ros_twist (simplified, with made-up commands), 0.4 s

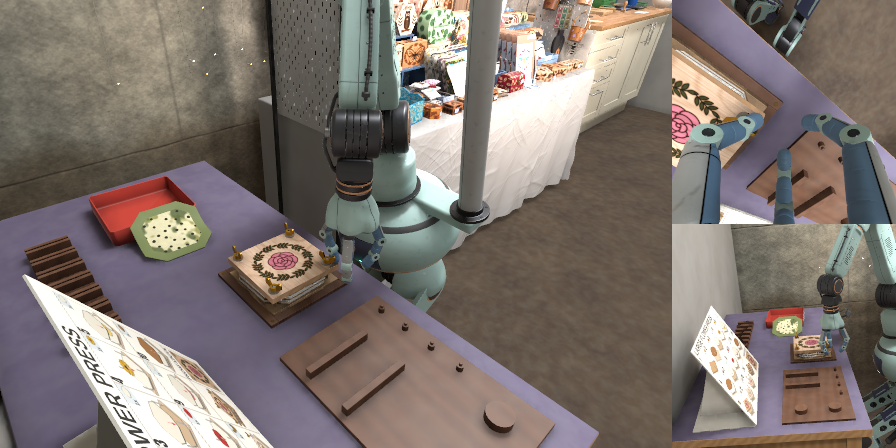R 247 200 63, 0 -1 -100, -16 99 -1, 49, tips 0 -35 147, 27 16 146, -27 16 147. Base. Camera 690 650 560, -56 -62 -54, -75 66 1

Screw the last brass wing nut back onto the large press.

twist: {linear: {x: 0.028, y: -0.069, z: -0.001}, angular: {x: -0.02, y: 0.01, z: 0.79}}
gripper: {position: 0.047}
thumb: {thumb_x: 0.000, thumb_y: 0.003, thumb_z: 0.000}
index: {index_x: 0.000, index_y: 0.000, index_z: 0.000}
middle: {middle_x: 0.000, middle_y: 0.000, middle_z: 0.000}
cmd_vel: {linear: {x: 0.000, y: 0.000}, angular: {z: 0.000}}
